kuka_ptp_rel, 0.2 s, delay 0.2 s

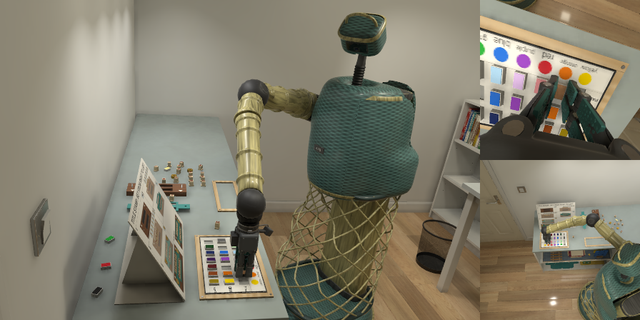R joints 108 -18 48 64 -49 -59 86, 756 335 29, 0 0 -100, 37 93 1, 18. Torso joints 612. Base. Camera 1333 1163 799, -50 -78 -37, -86 50 9

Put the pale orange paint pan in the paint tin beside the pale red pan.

PTP_REL {A1 -0.10, A2 -0.10, A3 -0.03, A4 -0.24, A5 0.04, A6 -0.07, A7 -0.08}
GRIP(0.0)
